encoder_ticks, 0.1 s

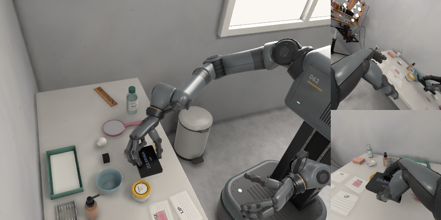R joints 32 51 -28 98 60 -47 51, 685 -179 99, 9 63 -77, 100 -7 6, 62, tips 17 7 124, 26 79 125, 6 91 125, -13 42 57. L joints -22 15 -37 132 -41 -39 118, 480 75 108, 65 -69 -32, -72 -69 0, 96, tips 17 13 122, 29 -106 124, 6 -107 125, -18 -107 121. Torso joints 460. Camera 972 305 838, -42 -61 -68, -86 50 8
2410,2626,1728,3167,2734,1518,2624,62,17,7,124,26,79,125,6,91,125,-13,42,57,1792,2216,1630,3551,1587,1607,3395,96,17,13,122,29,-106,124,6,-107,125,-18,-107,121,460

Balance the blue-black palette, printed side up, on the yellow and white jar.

2474,2555,1685,3090,2686,1524,2640,47,17,21,123,27,79,125,6,77,123,-13,41,57,1792,2216,1630,3551,1587,1608,3395,96,17,13,122,29,-106,124,6,-107,125,-18,-107,121,460
